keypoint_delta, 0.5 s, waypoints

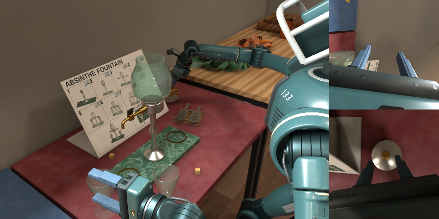R 24 625 1291, -40 90 17, 38 0 92, 50. L -151 470 474, -88 -1 47, 1 -100 0, 62. Base. Camera 709, -1 51 86, 100 1 0

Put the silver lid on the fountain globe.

R486543511499500500499501500 L500500500500500500500500500 B500500500
